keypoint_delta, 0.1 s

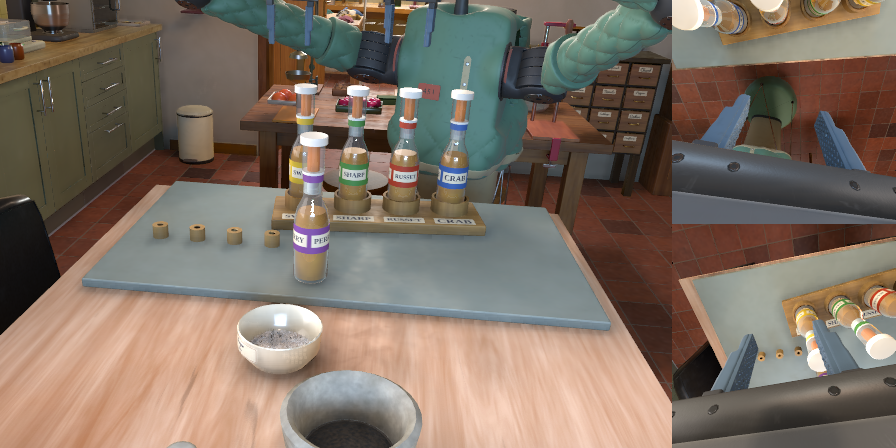R -85 169 1313, 0 100 0, 100 0 -3, 60. L 153 163 1332, -1 100 0, -93 0 38, 70. Base. Camera 1449, 2 40 92, 100 -4 0

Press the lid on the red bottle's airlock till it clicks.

done
